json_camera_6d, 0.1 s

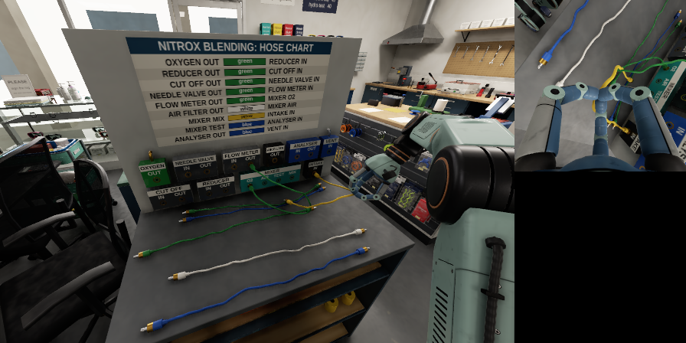R 316 72 610, -52 73 44, -45 -67 59, 0, tips 0 -9 134, 4 1 133, -6 5 134. Base. Head -17 32. Camera 562, 0 -85 -53
{"arm": {"position": [0.316, 0.072, 0.610], "rotation": [-0.727, -0.115, -0.677, -0.445, -0.672, 0.592], "gripper": 0.000, "thumb": [0.000, -0.009, 0.134], "index": [0.004, 0.001, 0.133], "middle": [-0.006, 0.005, 0.134]}, "base": [0.000, 0.000, 0.000], "head": [-0.303, 0.553]}

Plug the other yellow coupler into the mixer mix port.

{"arm": {"position": [0.319, 0.045, 0.604], "rotation": [-0.726, -0.117, -0.678, -0.444, -0.673, 0.592], "gripper": 0.006, "thumb": [0.000, 0.005, 0.123], "index": [-0.013, -0.008, 0.117], "middle": [0.013, -0.007, 0.117]}, "base": [0.000, 0.000, 0.000], "head": [-0.302, 0.553]}
